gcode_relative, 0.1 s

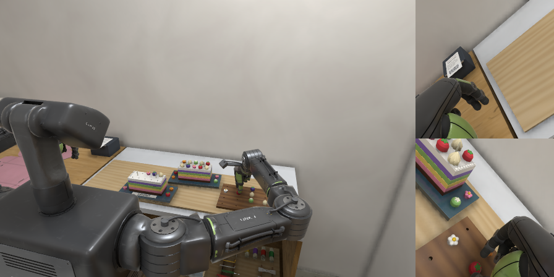R 589 -308 903, -1 1 -100, 94 34 -1, 13, tips 15 27 124, 15 66 125, 6 44 74, -10 40 66, -21 39 60. L 444 392 1012, 0 0 -100, -100 1 0, 69, tips 15 -5 124, 23 -89 125, 6 -88 125, -10 -40 66, -22 -39 60. Base. Camera -303 -392 1536, 88 22 -42, 24 -97 1

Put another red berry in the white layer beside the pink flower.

T1 G91 G1 X0.1 Y0.2 Z-3.4
T2 G91 G1 X0.0 Y0.0 Z0.0 A0.0 B0.0 C0.0 S68.9
